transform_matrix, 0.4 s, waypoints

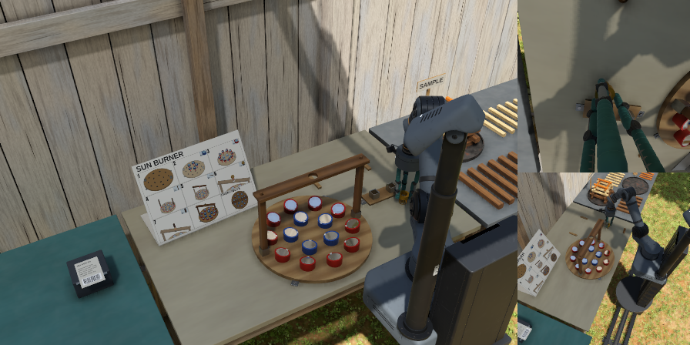R 502 -288 45, 0 1 -100, -81 59 0, 39. Base. Camera -665 893 1409, 71 -35 -62, -47 -88 -4
matrix: -0.593 -0.806 -0.001 0.502 -0.806 0.593 0.007 -0.288 -0.006 0.005 -1.000 0.045; gripper: 0.039
base: 0.000 0.000 0.000

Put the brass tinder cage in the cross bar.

matrix: -0.514 -0.858 -0.002 0.505 -0.858 0.514 0.007 -0.233 -0.005 0.005 -1.000 0.180; gripper: 0.035
